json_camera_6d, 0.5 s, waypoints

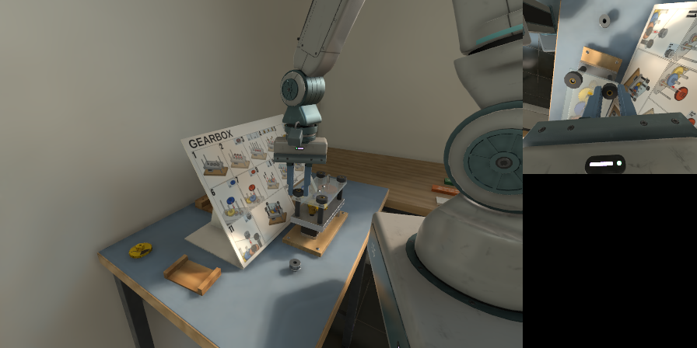R 87 37 567, 2 93 37, -98 -5 18, 24. Base. Camera 1231, -1 -93 -37
{"arm": {"position": [0.087, 0.037, 0.567], "rotation": [-0.181, 0.364, -0.914, -0.983, -0.047, 0.176], "gripper": 0.024}, "base": [0.000, 0.000, 0.000]}

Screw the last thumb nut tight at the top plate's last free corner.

{"arm": {"position": [0.087, 0.037, 0.567], "rotation": [-0.622, 0.291, -0.727, -0.783, -0.216, 0.583], "gripper": 0.000}, "base": [0.000, 0.000, 0.000]}
